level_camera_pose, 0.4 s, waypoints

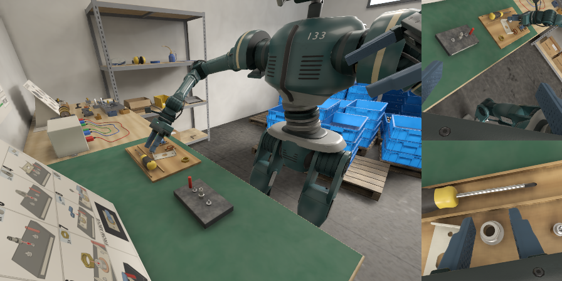R -269 352 720, -50 76 -42, -65 -1 76, 40. L 269 38 355, -74 55 38, 22 -34 91, 110. Base. Camera 388, -1 42 91, 100 3 0
R433588430450576458435499576040 L567509339426555538522466591110 B500500500

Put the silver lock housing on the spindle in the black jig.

R434588430450576458435499576000
